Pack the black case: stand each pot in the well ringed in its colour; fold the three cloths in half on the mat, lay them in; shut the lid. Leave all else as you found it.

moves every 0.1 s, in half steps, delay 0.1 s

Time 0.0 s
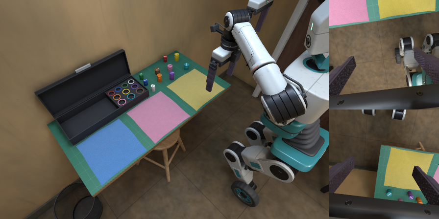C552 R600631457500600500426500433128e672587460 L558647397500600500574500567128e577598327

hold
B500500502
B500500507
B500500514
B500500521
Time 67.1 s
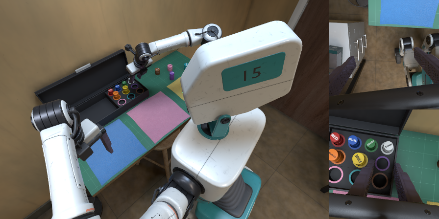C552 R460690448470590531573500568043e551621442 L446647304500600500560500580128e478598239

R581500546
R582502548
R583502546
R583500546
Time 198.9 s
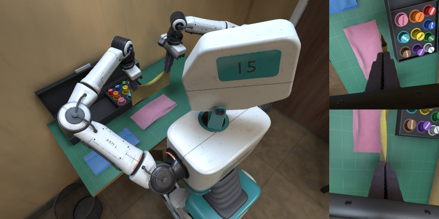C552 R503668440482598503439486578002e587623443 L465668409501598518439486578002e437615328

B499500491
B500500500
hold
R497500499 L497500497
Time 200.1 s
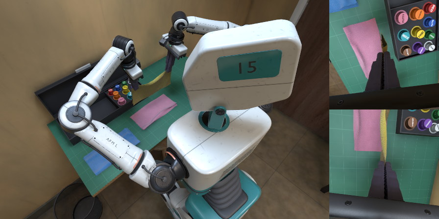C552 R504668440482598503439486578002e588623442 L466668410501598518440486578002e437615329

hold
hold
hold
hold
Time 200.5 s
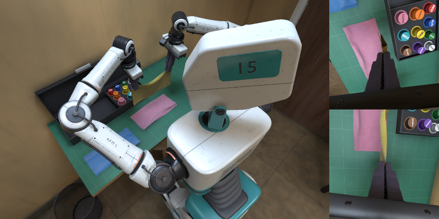C552 R504668440482598503439486578002e588623442 L466668410501598518440486578002e437615329

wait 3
B499500508
B498500523
L497500499 B496500540
R497500497 B495500554
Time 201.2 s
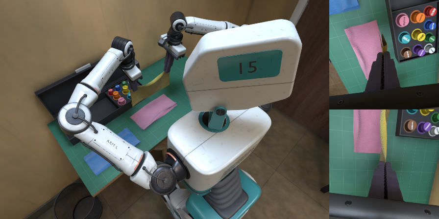C552 R501668438481598503437486576002e585623443 L464668407501598518437486577002e437615325

B494500561
L499500498 B494499561
B494499554
B496500542
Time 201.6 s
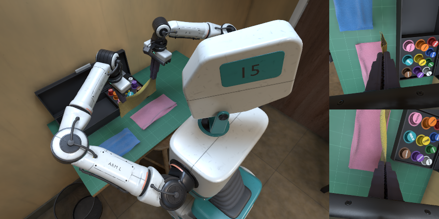C552 R484668425482598500425486564002e566623445 L452668388498598518425486565002e440615303

B498500524
R501500502 L501500502
hold
hold
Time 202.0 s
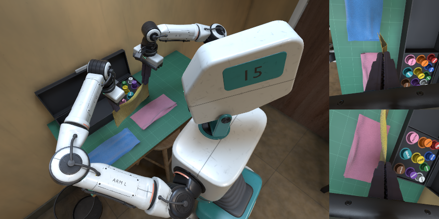C552 R476668418482598498420486558002e556623444 L448668379496598518420486558002e443615293

R500500500 L500500500
hold
hold
L500500500
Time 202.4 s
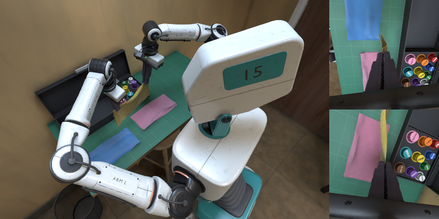C552 R477668419482598498420486558002e557623445 L448668379496598518420486558002e443615294

hold
hold
hold
R492500494 L492500494501500502500
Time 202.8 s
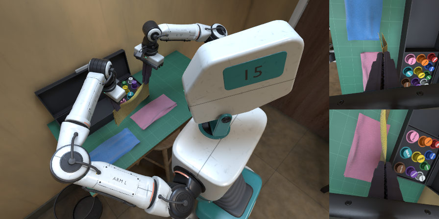C552 R477668419482598498420486558002e557623445 L448668379496598518420486558002e443615294

R482500491501500502500 L482500491
R472500486503500503500 L473500488503500503500
R468500486504500505500 L465500484504500505500
R461500479504502507500 L459500480504500505500
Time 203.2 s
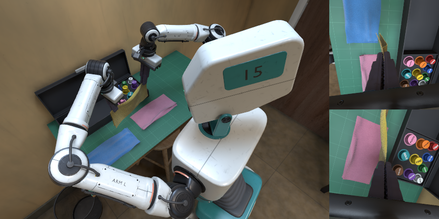C552 R473668417481598499420485558002e554622443 L445668378495598519420484558002e442616291

R456500477504504507500 L452500478504502505500
R450500471504506507500 L442500478504506507500
R445500468505508509500 L435500476504508507500
R443500464507510508500 L430500475505510509500
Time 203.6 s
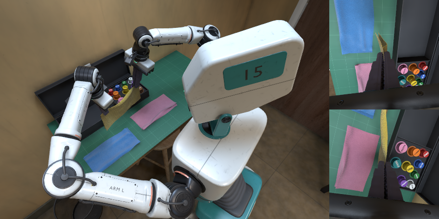C552 R464668412476597503422480560002e547621439 L434668373491597522422479559002e440618284

R443498464507510508500 L428500476507512508500
R445498462507512508500 L429500478507512508500
R443500462508512510500 L429500478507512508500e496514470
R440500468508512510500 L427498483507510508500
